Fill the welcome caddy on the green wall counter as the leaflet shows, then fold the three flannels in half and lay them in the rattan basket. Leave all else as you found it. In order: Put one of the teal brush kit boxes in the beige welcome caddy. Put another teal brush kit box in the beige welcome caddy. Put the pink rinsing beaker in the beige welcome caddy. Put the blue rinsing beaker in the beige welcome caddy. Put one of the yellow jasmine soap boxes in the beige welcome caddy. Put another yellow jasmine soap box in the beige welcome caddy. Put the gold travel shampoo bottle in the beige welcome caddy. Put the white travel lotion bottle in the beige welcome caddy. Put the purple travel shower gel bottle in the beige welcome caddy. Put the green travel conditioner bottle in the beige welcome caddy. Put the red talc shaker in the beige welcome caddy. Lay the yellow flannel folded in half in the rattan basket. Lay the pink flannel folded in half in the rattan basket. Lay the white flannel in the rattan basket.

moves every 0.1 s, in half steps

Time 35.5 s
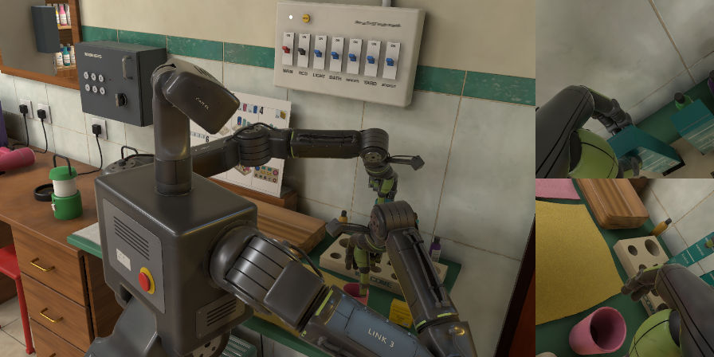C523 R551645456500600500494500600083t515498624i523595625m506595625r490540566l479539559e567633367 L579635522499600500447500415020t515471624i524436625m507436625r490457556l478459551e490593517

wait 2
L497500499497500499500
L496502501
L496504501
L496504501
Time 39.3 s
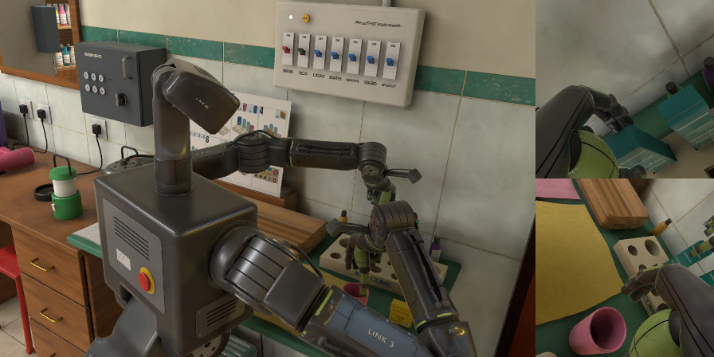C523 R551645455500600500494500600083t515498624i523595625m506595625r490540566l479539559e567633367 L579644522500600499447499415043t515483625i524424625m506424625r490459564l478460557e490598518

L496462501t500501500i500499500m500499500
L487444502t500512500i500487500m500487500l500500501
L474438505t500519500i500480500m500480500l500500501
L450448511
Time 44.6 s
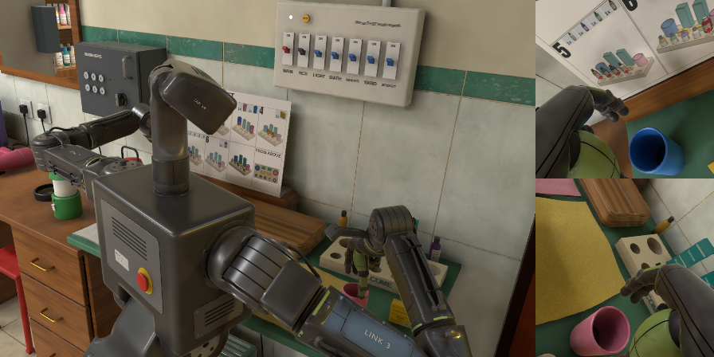C523 R551649456500600500494500600074t515504625i523593626m506592625r490540565l478539559e566634366 L421645606500600499466499406083t515502625i524404625m506404625r490460566l479461560e362605526

R503528501r500500501l500500501
R502528499
R501528497
R501528497
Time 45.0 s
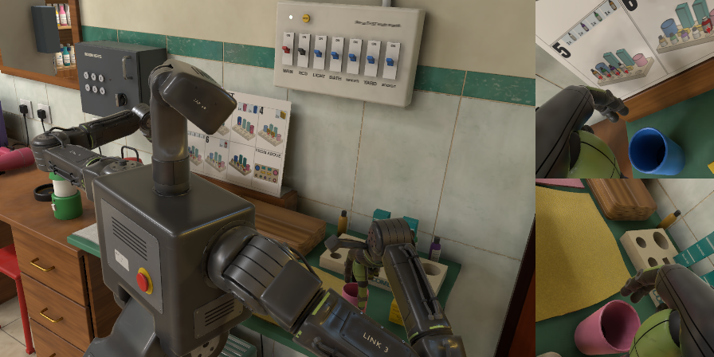C523 R552655456500600500494500600077t515501624i523593625m506593625r490540566l478539560e565636364 L421645606500600499466499406083t515502625i524404625m506404625r490460566l479461560e362605526

R501522497
R501516497
hold
R500502500
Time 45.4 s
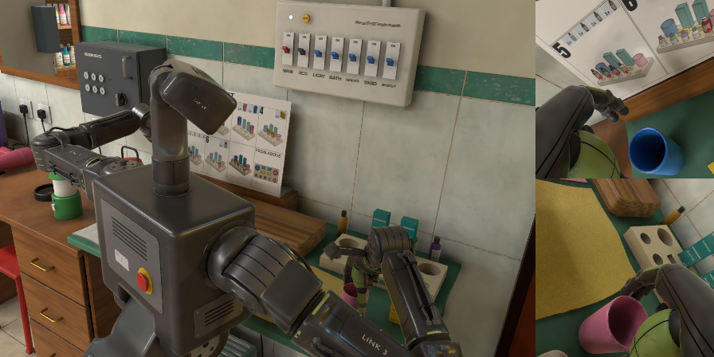C523 R552658456500600500494500600077t515501624i523593625m506593625r490540566l478539560e563637362 L421645606500600499466499406083t515502625i524404625m506404625r490460566l479461560e362605526

hold
Rt500505500i500496500m500495500
hold
Rt500505500i501496500m500495500
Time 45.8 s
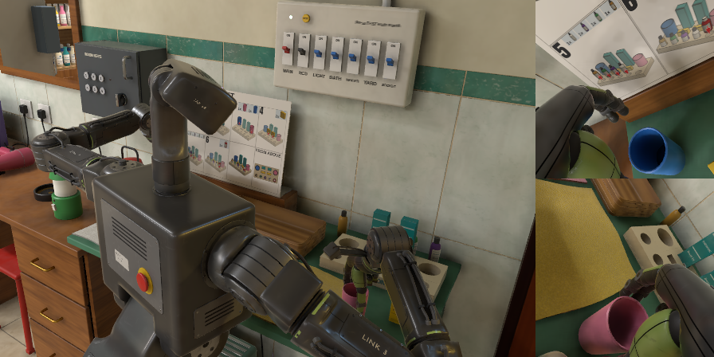C523 R551658456500600500494500600069t515505624i523589625m506588625r490540566l478539560e563637362 L421645606500600499466499406083t515502625i524404625m506404625r490460566l479461560e362605526

Rt500505500i501496500m501495500
Ri500495500m501495500
Rt500504500i500495500m500495500
Rt500504500i500495500m500495500
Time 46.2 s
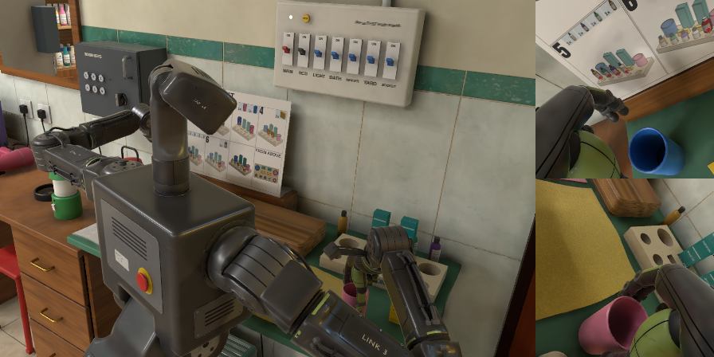C523 R551658457500600500494500600058t515510624i524583625m506583625r490540566l478539560e563637362 L421645606500600499466499406083t515502625i524404625m506404625r490460566l479461560e362605526

Rt500504500i500495500m500495500
Rt500504500i500495500m500495500
Rt500504500i500495500m500499500
Rt500499500i500495500m500501500
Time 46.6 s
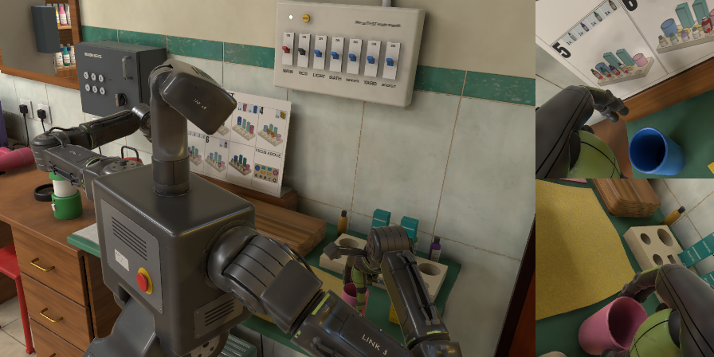C523 R551658457500600500494500600052t515512625i524579626m506580625r490540566l478539560e563637362 L421645606500600499466499406083t515502625i524404625m506404625r490460566l479461560e362605526

Rt500504500i500498500m500498500r500500499
Rt500512499i499496499m500494499r500500497l501500498
Rt501519498i499493499m500491498
Ri499492499r500500497l501500497
Rt501518497i499490499m500490498r500500497l501500497
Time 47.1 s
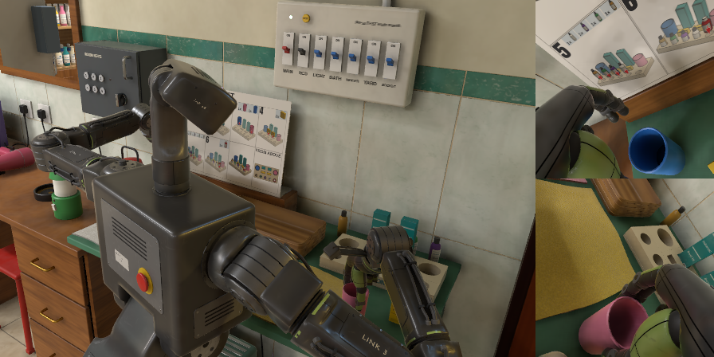C523 R551658457500600500494500600050t515514625i524578625m507579625r490540563l479539558e563637362 L421645606500600499466499406083t515502625i524404625m506404625r490460566l479461560e362605526

Rr500500497
Rr500500497l500500498
Rr500500497l500500498
hold
Ri499491499r500501498l500501498
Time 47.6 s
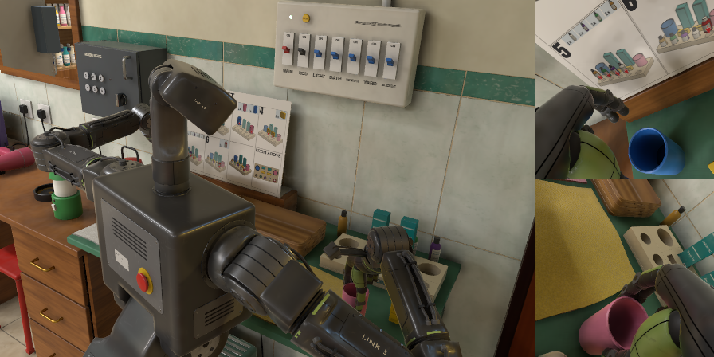C523 R551658457500600500494500600050t515514624i524577625m507578625r490540559l479539553e563637362 L421645606500600499466499406083t515502625i524404625m506404625r490460566l479461560e362605526

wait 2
R502498499r499501498l500501499
hold
R502500499
Rm499491498r500502499l500501499
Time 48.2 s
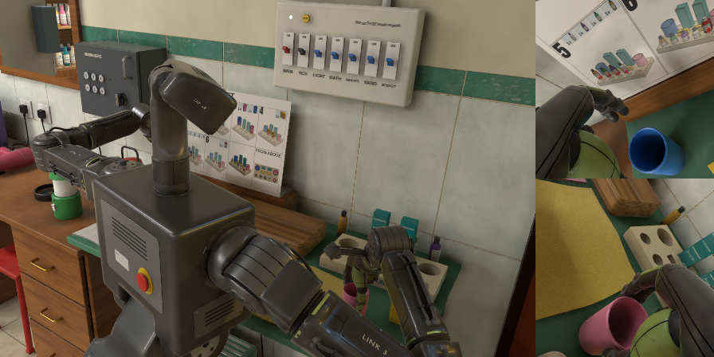C523 R552659457500600500494500600050t515514624i524577626m507578625r490541556l478541552e563637362 L421645606500600499466499406083t515502625i524404625m506404625r490460566l479461560e362605526

hold
R501496497
R504480499
R508462502
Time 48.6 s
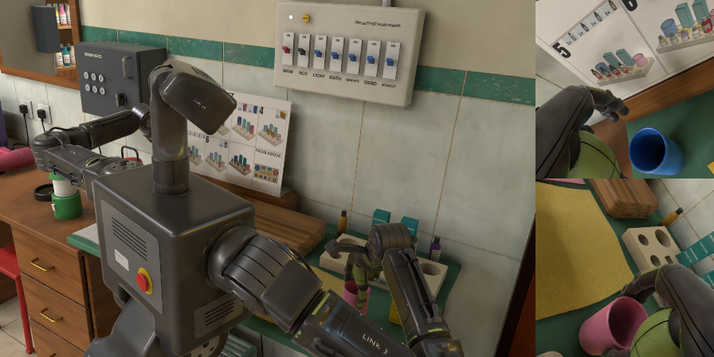C523 R552656457500600500494500600050t515514624i524577626m506578625r490543556l478542551e564637363 L421645606500600499466499406083t515502625i524404625m506404625r490460566l479461560e362605526

R513446506
R523438509500502500500
R539448515500510500500
R554464520500518500500
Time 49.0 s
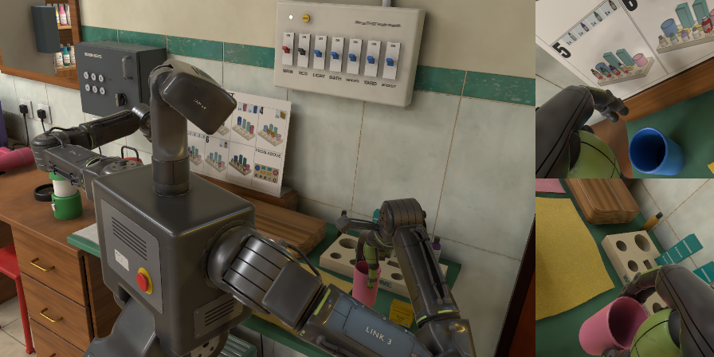C523 R558644460500600500499500600050t515514624i524577626m506578625r490543556l478542551e568634370 L421645606500600499466499406083t515502625i524404625m506404625r490460566l479461560e362605526

R566476524500522500500
R571482527500524500500
R574484528500524500500
R573484526500522500500
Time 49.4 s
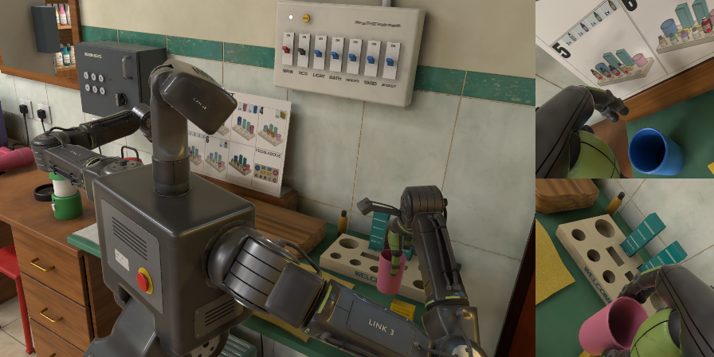C523 R574641466499600500517500599050t515514624i524577626m506578625r490543556l478542551e571633377 L421645606500600499466499406083t515502625i524404625m506404625r490460566l479461560e362605526

R572486529499524498500
R570490533501524497500
R563494540502522499500
R557500546502520499500
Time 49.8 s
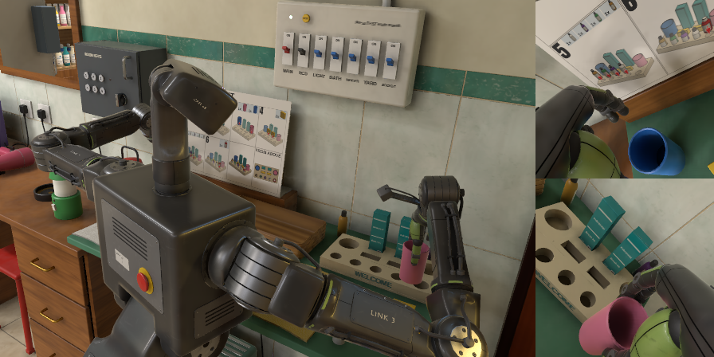C523 R588639475499600500533501594050t515514624i524577626m506578625r490543556l478542551e573631387 L421645606500600499466499406083t515502625i524404625m506404625r490460566l479461560e362605526

R556506552502520499500
R555508555502520499500
R554508556501522497500
R552510557501520497500
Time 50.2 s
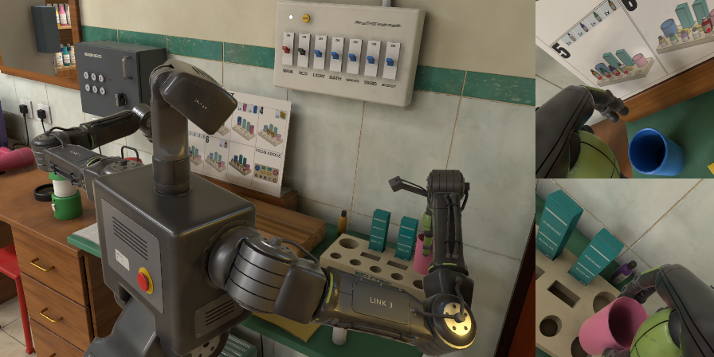C523 R600641487499600499548501588050t515514624i524577626m506578625r490543556l478542551e574630400 L421645606500600499466499406083t515502625i524404625m506404625r490460566l479461560e362605526

R546518556502516499500
R540524553503510498500
R529524543502506499500
R518520531
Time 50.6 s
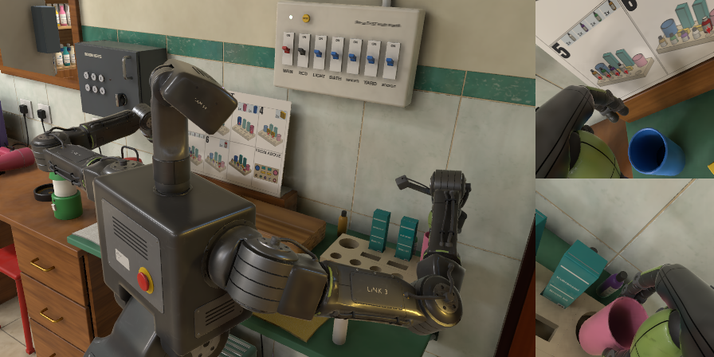C523 R608647498499600500554501584050t515514624i524577626m506578625r490543556l478542551e573629411 L421645606500600499466499406083t515502625i524404625m506404625r490460566l479461560e362605526

R509512513
R503504501
hold
R499498498502500499500
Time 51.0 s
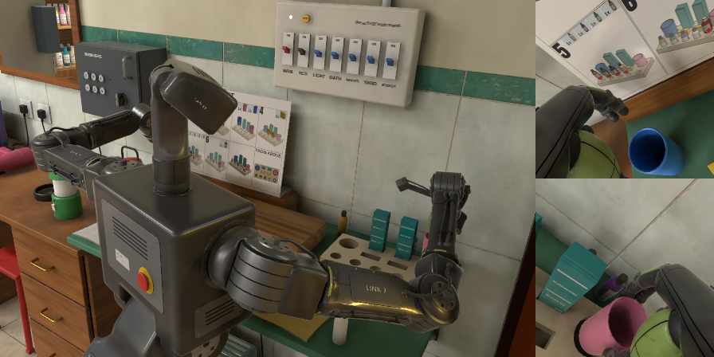C523 R609648499499600500554500584050t515514624i524577626m506578625r490543556l478542551e572630413 L421645606500600499466499406083t515502625i524404625m506404625r490460566l479461560e362605526

R499498498
R499500498502500499500
R498504497
R499506496
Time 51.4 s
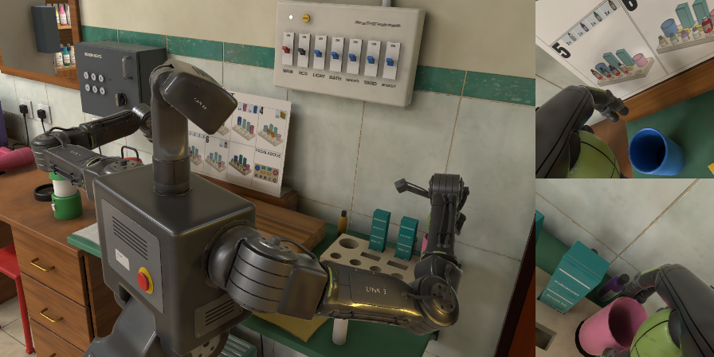C523 R608649499500600501554499584050t515514624i524577626m506578625r490543556l478542551e572630413 L421645606500600499466499406083t515502625i524404625m506404625r490460566l479461560e362605526

R501506497
R501506497
R499506498
R499506498
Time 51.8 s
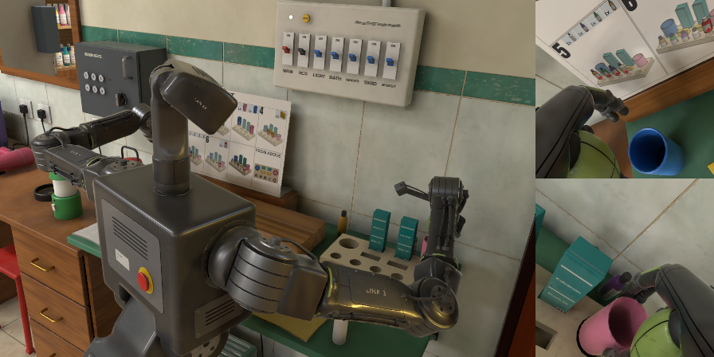C523 R609651500500600501554499584050t515514624i524577626m506578625r490543556l478542551e572631412 L421645606500600499466499406083t515502625i524404625m506404625r490460566l479461560e362605526

R499508498
R499510496
R499510496
R501508497
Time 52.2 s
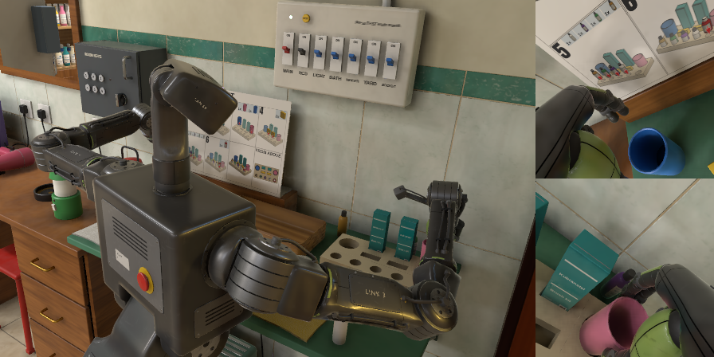C523 R608653499500600501554499584050t515514624i524577626m506578625r490543556l478542551e571633412 L421645606500600499466499406083t515502625i524404625m506404625r490460566l479461560e362605526

R501508497
R501508497
R501510497
R499510498
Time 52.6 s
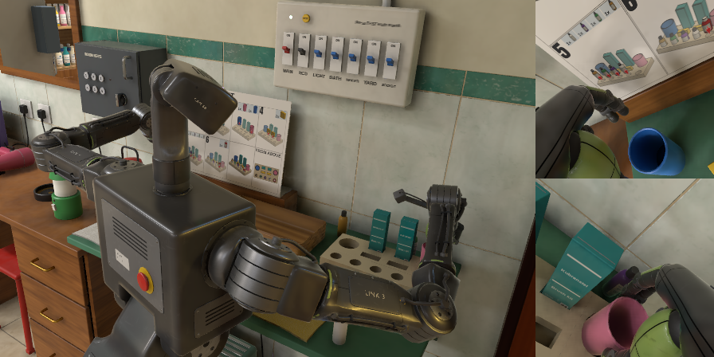C523 R609656499500600501554499584050t515514624i524577626m506578625r490543556l478542551e571634412 L421645606500600499466499406083t515502625i524404625m506404625r490460566l479461560e362605526

R499510498
R501508497
R499508496
R499510496
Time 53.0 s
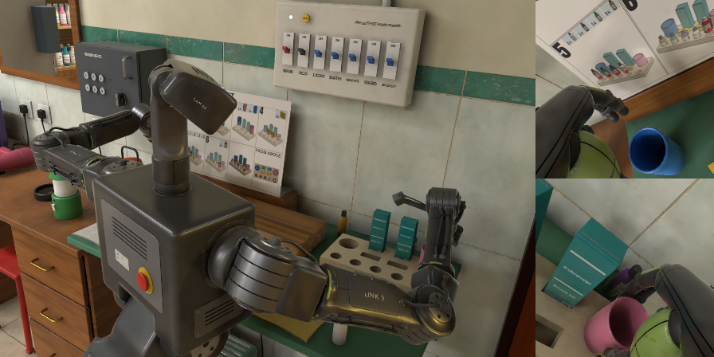C523 R608657500500600501554499584049t515514624i524578626m506578625r490543556l478542551e571635411 L421645606500600499466499406083t515502625i524404625m506404625r490460566l479461560e362605526

R501498497
hold
hold
hold
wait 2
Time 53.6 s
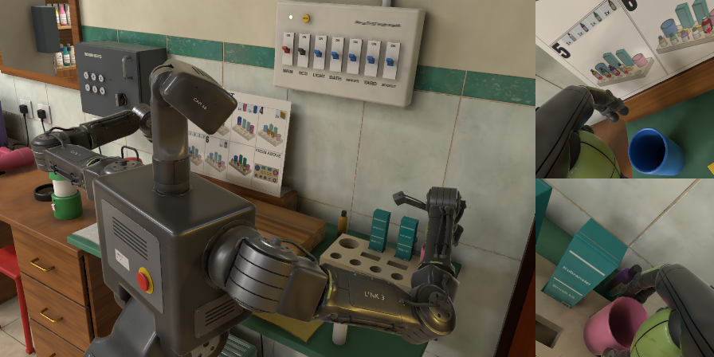C523 R609657500500600501554499584050t515513624i524578626m506578625r490543556l478542551e571634412 L421645606500600499466499406083t515502625i524404625m506404625r490460566l479461560e362605526

Rt500512499i499494499m501494499
Rt500503500i500499500m500499500
Rt500498500i500502500m500501500
Rt500497500i500504500m499504500
Rt500494500i500508500m500506500r500499501l500500501
Rt500490500i500511500m500510500r500498504l501498503
Rt500494500i500507500l501497504
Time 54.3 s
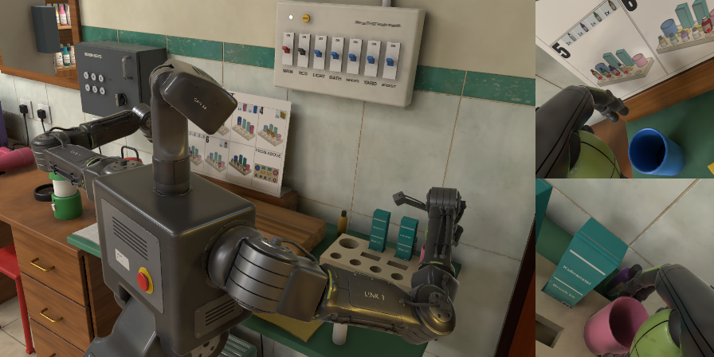C523 R609657500500600501554499584065t515507624i524587626m506586625r490542557l478541552e571634411 L421645606500600499466499406083t515502625i524404625m506404625r490460566l479461560e362605526

Rm500504500r500499506l500499504
R499492496r500499505l500499503
R499476496r500499504
R499460496t500492500i500508500m500508500r500500502l501500502
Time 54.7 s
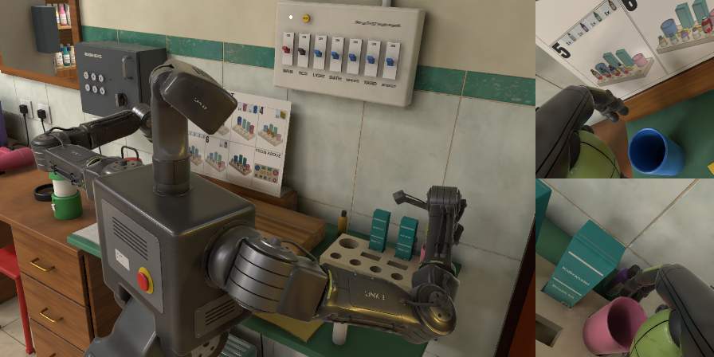C523 R609655499500600501554499584071t515504624i524589626m506590625r490540564l478539557e571634412 L421645606500600499466499406083t515502625i524404625m506404625r490460566l479461560e362605526

R493450490t500484499i500517499m500517500r500500502l501500502
R485450477r500500502
R477462458l500500502
R468478444
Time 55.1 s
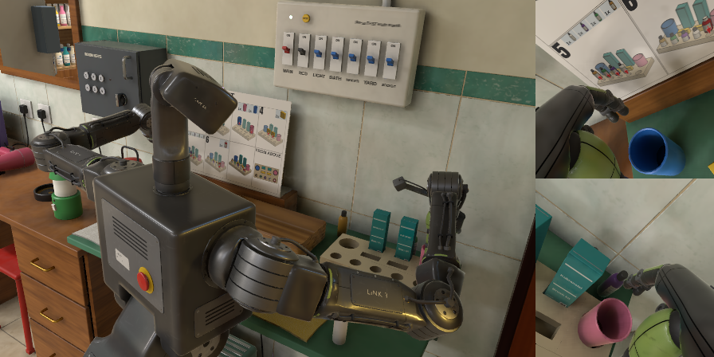C523 R606645495500600501554499584096t515489623i524606624m506606625r490540566l479539559e573631408 L421645606500600499466499406083t515502625i524404625m506404625r490460566l479461560e362605526

R464488438
R461492434
R459498434504498499500
R457504435508498497500
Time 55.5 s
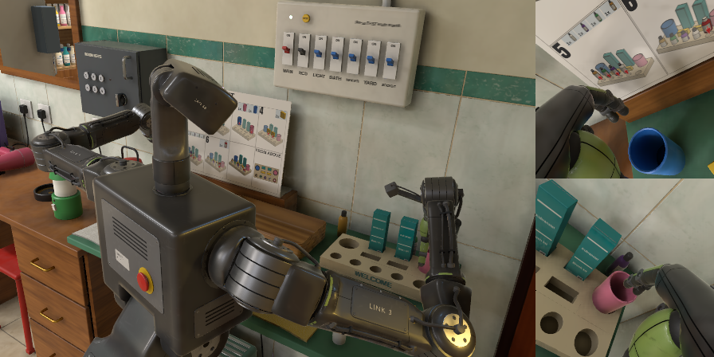C523 R597644481501600503553497585096t515488623i524606624m506606625r490540566l478539560e573634394 L421645606500600499466499406083t515502625i524404625m506404625r490460566l479461560e362605526

R455512436513498494500
R456516438515498490500
R455520436517498489500
R456522438518498491500
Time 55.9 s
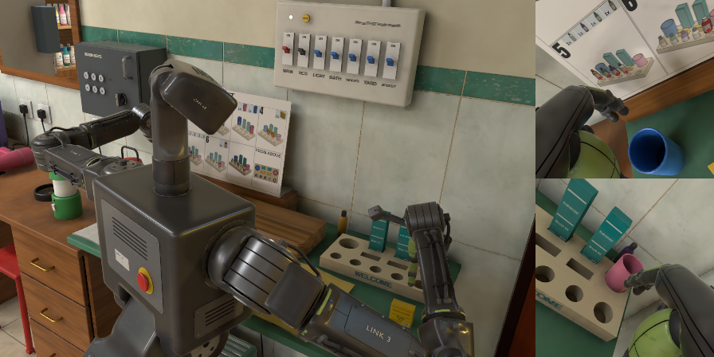C523 R588647468508599514552484584096t515488623i524606624m506606625r490540566l478539560e568637373 L421645606500600499466499406083t515502625i524404625m506404625r490460566l479461560e362605526

R458526439514498493500
R463528448509498496500e465464408
R472528461
R483522475500498500500
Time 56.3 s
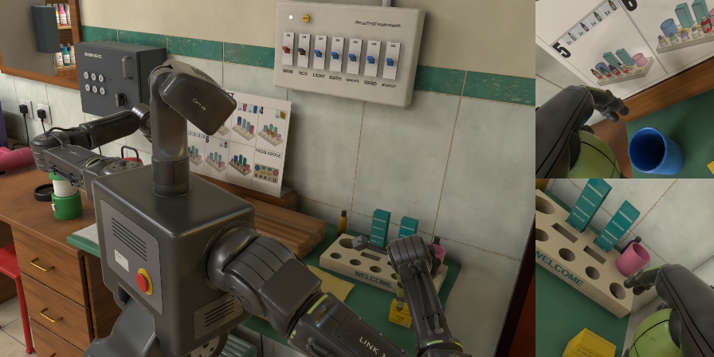C523 R580653457512597522550475583096t515488623i524606624m506606625r490540566l478539560e560632353 L421645606500600499466499406083t515502625i524404625m506404625r490460566l479461560e362605526

R494512487
R499504496
hold
hold
hold
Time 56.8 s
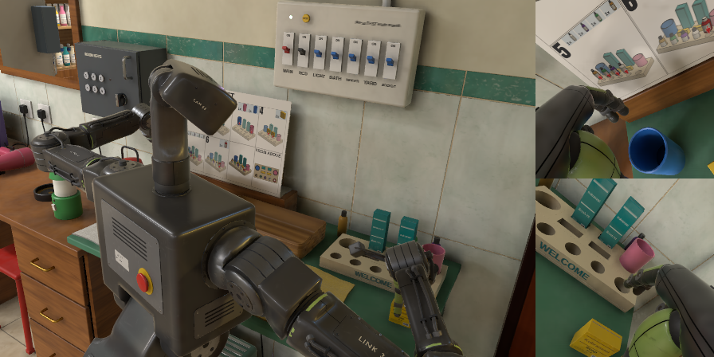C523 R579655456512597521549475584096t515488623i524606624m506606625r490540566l478539560e559630350 L421645606500600499466499406083t515502625i524404625m506404625r490460566l479461560e362605526

hold
L503504498t500499500i500503500m500502500
L504512499t500497500i499502500
L506522498t500491501i499505501m500505500r500500498l500499498
L506526498502500499500t500498500i500502500m500502500r499500500l500499500
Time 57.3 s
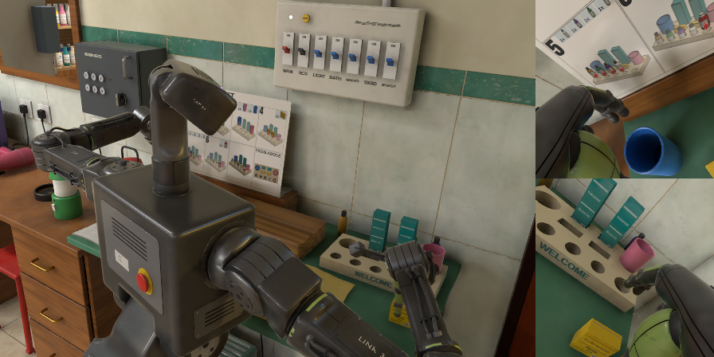C523 R579655456512597521549475584096t515488623i524606624m506606625r490540566l478539560e559630350 L422648606500600499466499406076t515498625i523407626m506407625r490460565l479461559e362605526

L505528497t500492500i500505500m500505500r500500499l500500499
L502528499t500503499i500499499m500499500r500500501l500500501
L502530499i500498500r500500501
L502528499l500500501
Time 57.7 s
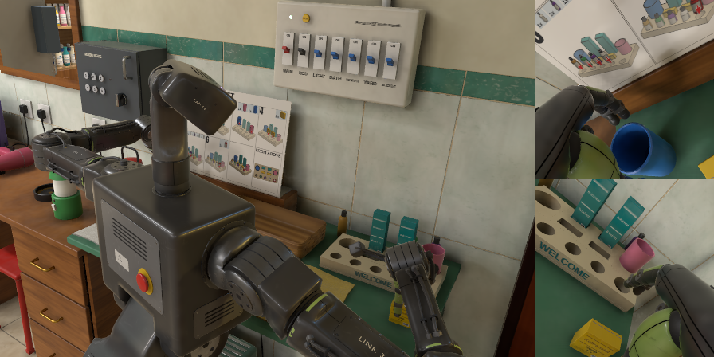C523 R579655456512597521549475584096t515488623i524606624m506606625r490540566l478539560e559630350 L422655606500600500466500406074t515497624i523409625m506408625r490460565l479461559e362605526

L502522499
L501516497
hold
hold
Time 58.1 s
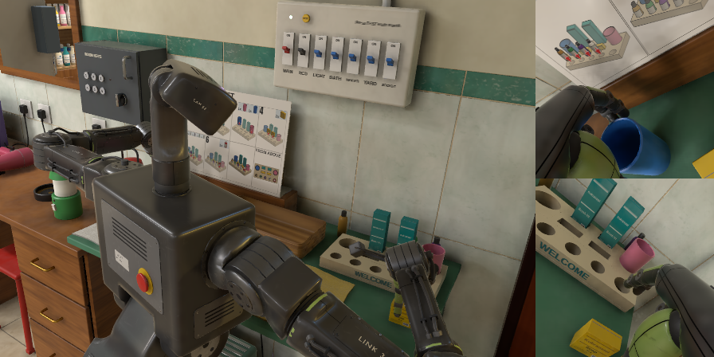C523 R579655456512597521549475584096t515488623i524606624m506606625r490540566l478539560e559630350 L422659606500600500466500406076t515499624i524408625m506407625r490460566l478461560e362605526

L500498500
Lt500494500i500505500m500505500
hold
Lt500494500i500504500m500505500
Lt500495500i500505500m500505500
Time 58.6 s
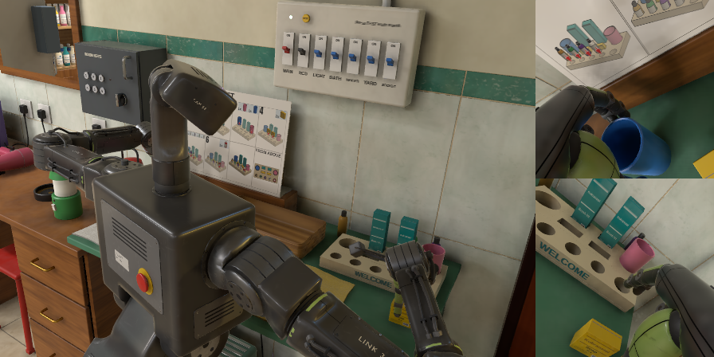C523 R579655456512597521549475584096t515488623i524606624m506606625r490540566l478539560e559630350 L422659606500600500466500406066t515493624i524412625m506412625r490460566l478461560e362605526

Lt500495500m500505500
Lt500495500i500505500m500505500
Lt500495500i500505500m500505500
Lt500496500i500505500m500505500
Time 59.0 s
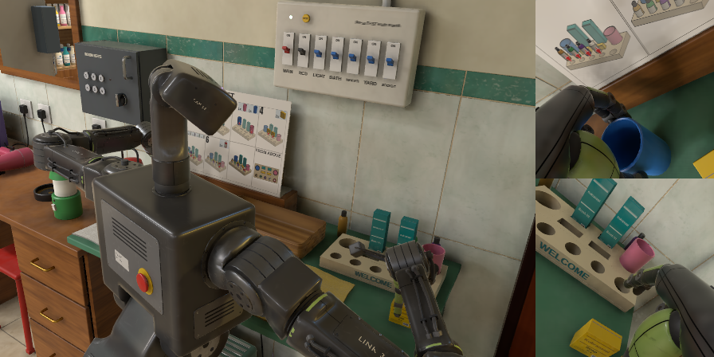C523 R579655456512597521549475584096t515488623i524606624m506606625r490540566l478539560e559630350 L422659606500600500466500406054t515488624i523418626m506418625r490460566l478461560e362605526

Lt500496500i500505500m500505500
Lt500501500i500500499m500501500
Lt500493500i500502500m500502500r500500499l500500499
Lt501486499i500505500m500505499r500500497l501500497
